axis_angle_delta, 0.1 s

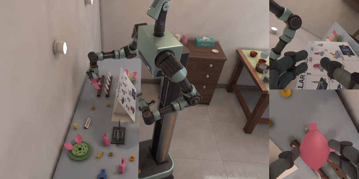R 401 -412 993, -1 -3 -100, 60 -80 2, 45, tips 0 -32 145, 12 31 146, -12 31 147. L 139 12 1097, -15 -99 -8, -45 14 -88, 20, tips 0 19 145, 12 -18 147, -12 -18 146. Base. Camera 639 1156 2192, -28 -72 -64, -94 33 5

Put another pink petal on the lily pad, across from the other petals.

right position: -0.1 0.0 0.0; rotation: -0.12 -0.84 0.53 0.1; gripper: 3.0; thumb: 0.0 0.5 -0.1; index: 0.0 -0.3 0.0; middle: 0.0 -0.4 -0.1
left position: -0.1 0.0 0.0; gripper: 2.0; thumb: 0.0 -0.1 0.0; index: 0.0 0.0 0.0; middle: 0.0 0.0 0.0
base: 1.0 1.8 0.8
